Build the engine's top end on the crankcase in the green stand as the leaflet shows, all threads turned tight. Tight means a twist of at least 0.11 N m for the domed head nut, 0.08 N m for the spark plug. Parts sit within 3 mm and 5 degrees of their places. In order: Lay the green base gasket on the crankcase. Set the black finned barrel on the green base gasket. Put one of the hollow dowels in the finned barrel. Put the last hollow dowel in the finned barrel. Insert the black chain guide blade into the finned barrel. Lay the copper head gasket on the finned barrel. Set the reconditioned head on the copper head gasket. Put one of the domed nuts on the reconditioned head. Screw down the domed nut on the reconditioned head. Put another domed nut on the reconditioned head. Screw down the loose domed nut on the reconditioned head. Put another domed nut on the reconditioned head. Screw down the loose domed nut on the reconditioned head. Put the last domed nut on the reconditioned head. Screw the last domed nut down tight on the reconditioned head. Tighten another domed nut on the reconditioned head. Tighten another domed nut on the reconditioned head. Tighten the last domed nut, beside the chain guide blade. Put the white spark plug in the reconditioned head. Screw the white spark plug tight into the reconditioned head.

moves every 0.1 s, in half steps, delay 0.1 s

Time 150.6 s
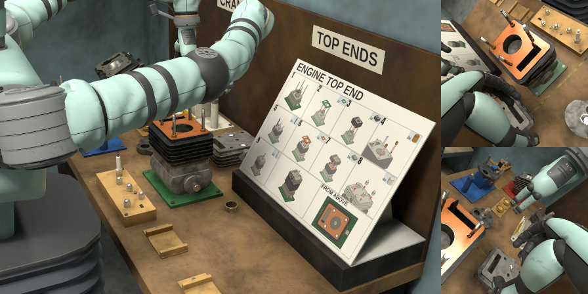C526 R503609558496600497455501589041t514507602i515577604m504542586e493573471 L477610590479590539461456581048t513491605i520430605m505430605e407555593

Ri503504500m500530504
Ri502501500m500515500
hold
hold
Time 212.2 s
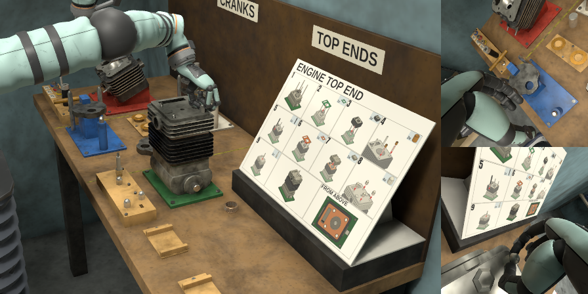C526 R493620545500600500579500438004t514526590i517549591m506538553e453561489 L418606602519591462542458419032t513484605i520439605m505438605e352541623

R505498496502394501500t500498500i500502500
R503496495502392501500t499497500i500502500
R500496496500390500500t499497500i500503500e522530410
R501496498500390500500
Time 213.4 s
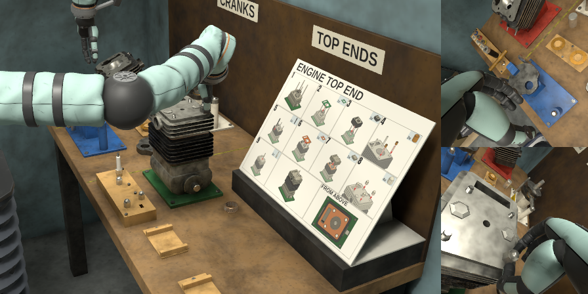C526 R494620545500600499483501599006t514526590i515553592m506536562e462581462 L419606601519591462542458419032t513484605i520439605m505438605e352541623

R496496500500462500500i500501500
R495496497498540499500t500502501
R498496492499586497500t500500499i500496499m500500499e517496406
R499498490501604498500t501504497i501493497m500500497
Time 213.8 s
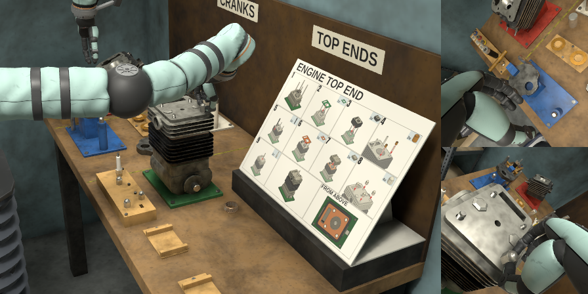C526 R494620546500600498460501592005t514527591i515553592m506537563e461581469 L419606602519591462542458419032t513484605i520439605m505438605e352541623

R497498493501608498500t502507496i502491496
R498498496501610498500m500500497
R497498498501610498500t501507497i501491496m500500497
R497496498501610498500
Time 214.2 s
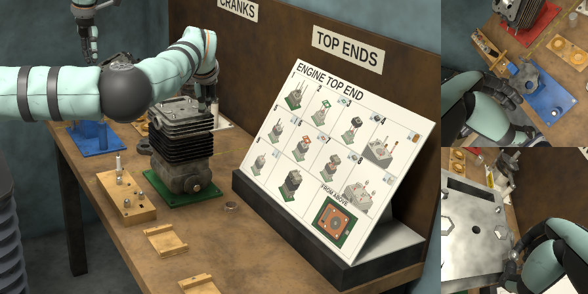C526 R494620545500600498538502592003t514528589i516550591m506537559e463573454 L419606601519591462542458419032t513484605i520439605m505438605e352541623

R497496498501610498500m500500497
R497496498501610498500
R497496498499610497500t502508497m500500497
R498496499499610497500
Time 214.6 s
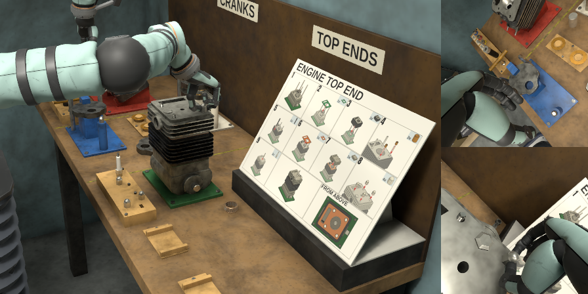C526 R494620544499600499594502534003t514527590i515550591m506537556e461564463 L419606601519591462542458419032t513484605i520439605m505438605e352541623

R498496499499610497500e468476607
R498496499498612496500t502509496m500501498
R500496500498568496500t501505498i501496498m500500499
R503496499499482497500t500501500i500499500m500500501
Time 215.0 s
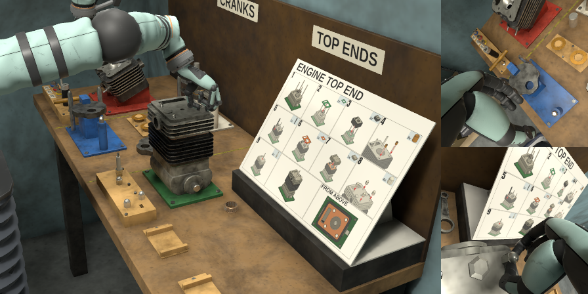C526 R493620544499600500588501453004t513527590i515549591m506537554e455559484 L418606602519591462542458419032t513484605i520439605m505438605e352541623

R504496498500418500500t501499500i500501500
R505496496502394501500t501498500i500501500
R503496495502390501500t501498500i500502500
R502496497500390500500t500497500i500503499
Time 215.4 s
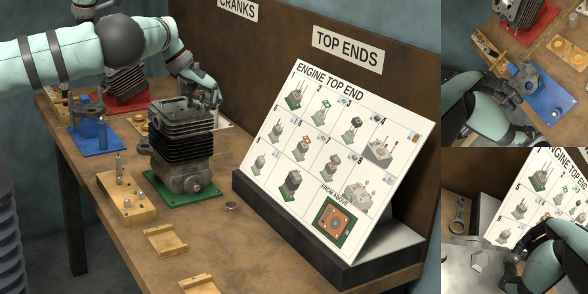C526 R493620545499600499600501494006t514525590i515551591m506537554e459561473 L419606602519591462542458419032t513484605i520439605m505438605e352541623

R503498499500388500500t499497500i499503499
R502496501502388501500t499499500e507534440
R500496500503390502500t500501500i499502501m500499503
R500496500503390499500t501501500i500502501m500500505
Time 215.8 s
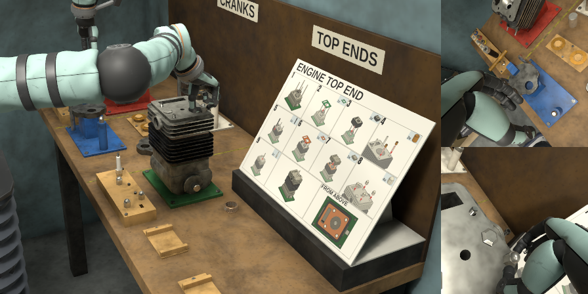C526 R494620545499600498571502571011t513522590i515554591m506537555e462568456 L419606602519591462542458419032t513484605i520439605m505438605e352541623

R502496501503390499500t501504500i500496501m499500507
R502496501502392501500t501505500
R497498501502394501500i501495500
R494498501502398501500i500500499m500500501
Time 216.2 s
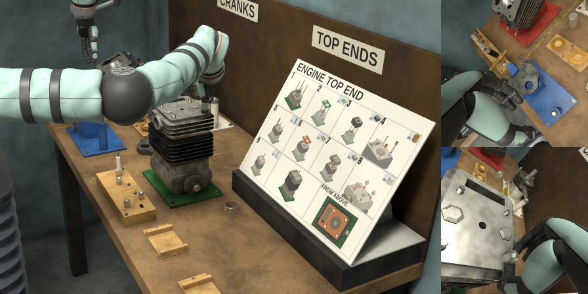C526 R494619545500600498496502600006t514526590i515553592m505536561e462578459 L419606601519591462542458419032t513484605i520439605m505438605e352541623

R494496501502420501500
R495496497500494500500t500498500i500497499e496510514
R496496495499568497500t500502498i501493498m500500499
R500496493499600497500t501507496i502491496m500500497
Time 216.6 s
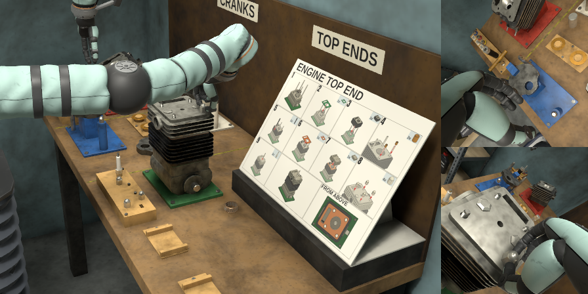C526 R494620546499600499452500588005t514526591i515552591m505536562e460581472 L419606602519591462542458419032t513484605i520439605m505438605e352541623

R501496491501608498500t501508496i501492496
R500496493501610498500t502508497i502491496m500500497
R499496494501610498500m500500497
R496496495501610498500
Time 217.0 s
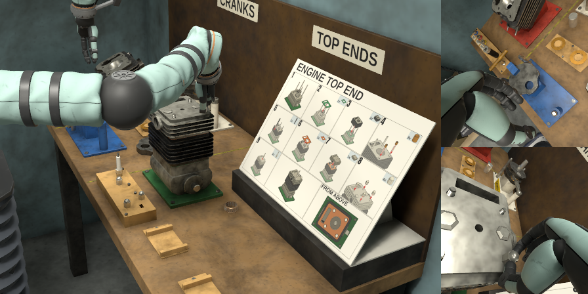C526 R494620545500600499528501596003t515528590i515550591m505536559e463577455 L419606601519591462542458419032t513484605i520439605m505438605e352541623

R496496495501610498500i501491495m500500497
R497496498501610498500
R497496498499610497500
R497496498499610497500t501508496m500500498
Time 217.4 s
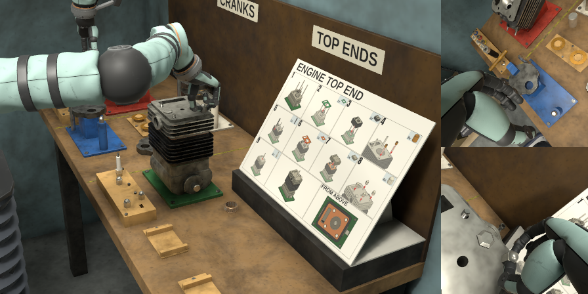C526 R494620544499600499590501543003t515527590i517549592m505536555e462568460 L419606601519591462542458419032t513484605i520439605m505438605e352541623

R498496499499610497500e474470602
R498496499499610497500
R498494499498606496500m500501499
R500494500499568497500
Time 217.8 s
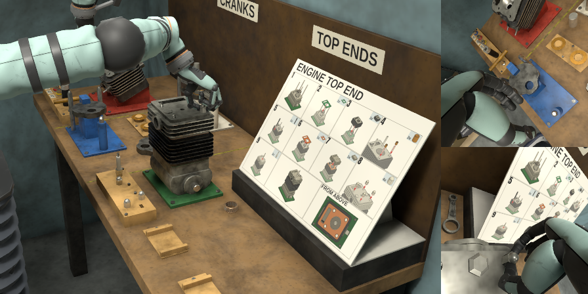C526 R493620544499600500593501462004t514526590i517548591m505536554e457562480 L418606601519591462542458419032t513484605i520439605m505438605e352541623

R500494500499526497500
R501494498
hold
Rt502507497i500493496
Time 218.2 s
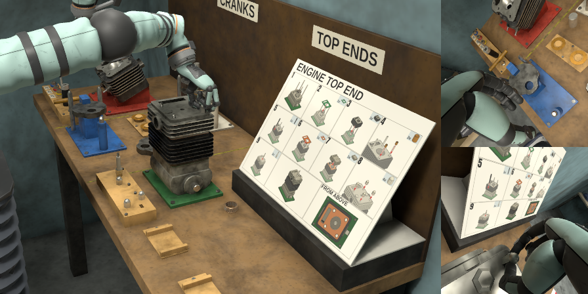C526 R493620544500600500577500436004t513527590i517549591m505537553e453561489 L419606601519591462542458419032t513484605i520439605m505438605e352541623

R503496499t501503499i500497499
R503496499500496500500t500499500i501500500
R504496498500464500500t500499500i500501500
R504498498500426500500t500498500i500502500e528498433
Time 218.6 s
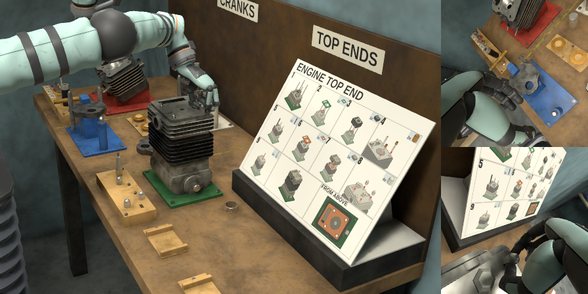C526 R493620545500600499578500437005t513526590i516549592m505537553e453561489 L419606602519591462542458419032t513484605i520439605m505438605e352541623

R502498497502408501500t500497500i500503500
R502496494502404501500t500496500i501504499
R502496494502404501500t499496500i500503500
R501496498502404501500t500498500i500502500
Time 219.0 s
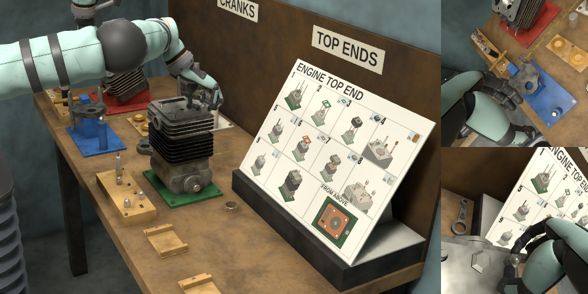C526 R494620545500600499600500496010t513522590i517552592m505537553e459563472 L419606602519591462542458419032t513484605i520439605m505438605e352541623

R502498501501404498500t501501500i499502500m500499504
R501498498501404498500t501502500i498502500m500499506
R500496500502404501500t501502500m500499506
R500496500502404501500m500500505
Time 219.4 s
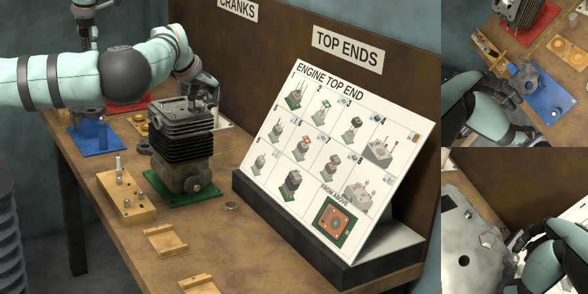C526 R494620545500600499577500564012t513522590i516555591m505536556e462570457 L419606602519591462542458419032t513484605i520439605m505438605e352541623

R501496498502404501500m500500504
R500496500502404501500t501502500i500498500
R499498502502404501500t501505500i500495500
R496498502500404500500
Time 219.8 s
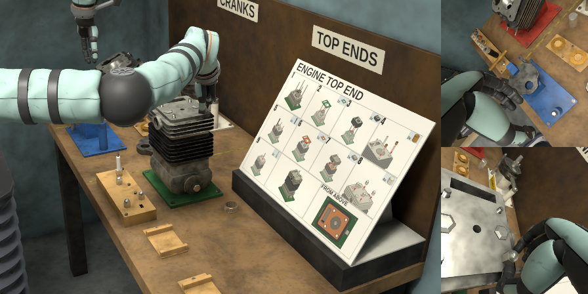C526 R494620545500600499515501599010t514523590i515555592m505536562e463578456 L419606601519591462542458419032t513484605i520439605m505438605e352541623

R496496502501408498500i500495500
R494496501501412498500t500502500
R494498498500468500500i500500499
R496498495498544499500t500502500e509516451
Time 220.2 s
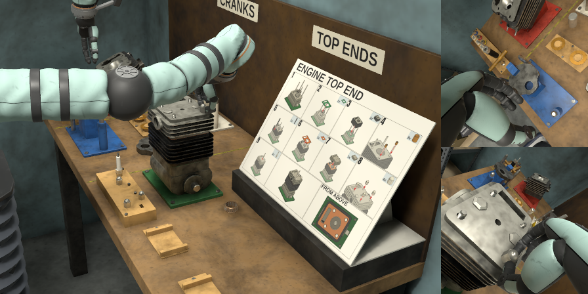C526 R494620546500600500447500585004t515527590i515551592m505536562e460581474 L419606602519591462542458419032t513484605i520439605m505438605e352541623

R499496490498588499500t500501499i500497499
R499496490501602498500t501504497i501493497m500500498
R499498494501608498500t502507496i502490496m500500497
R497498498501610498500
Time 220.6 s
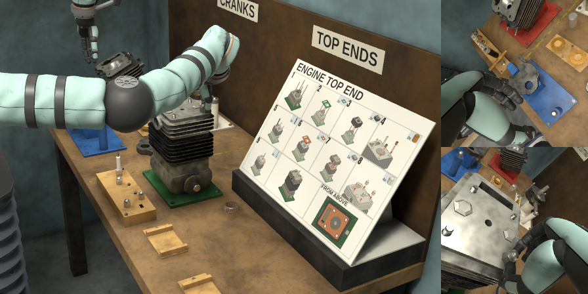C526 R494620545500600499497501600003t514528590i515551591m505536562e462582459 L419606601519591462542458419032t513484605i520439605m505438605e351541623

R497496498503610499500t501507497i502490496m500500497
R495496497503610499500
R495496497501610498500i501492496m500500497
R496498500501610498500t502509496
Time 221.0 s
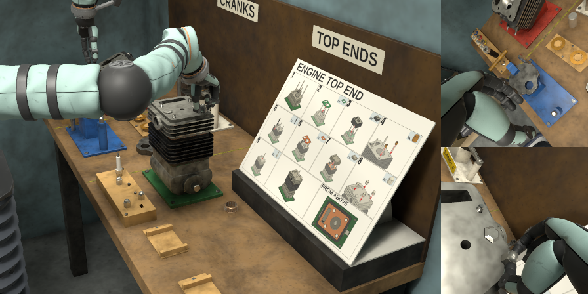C526 R494620545499600500572501570003t514527590i516549592m505536558e462573455 L419606601519591462542458419032t513484605i520439605m505438605e352541623

R496496500499610497500
R497496501498612499500m500500497e479466600
R499496502498610499500e468462607
R499496502499610497500
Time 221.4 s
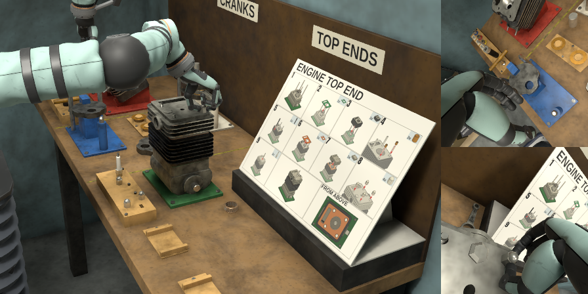C526 R493620544499600500600501493003t513526590i516548591m505536555e460566472 L419606601519591462542458419032t513484605i520439605m505438605e352541623

R499494502499568497500t502505498i501496498
R502496501499482497500t500501500i500499500m500500501
R504496498498418499500t500499500i500500499
R503496495500394500500t500498500i500501499
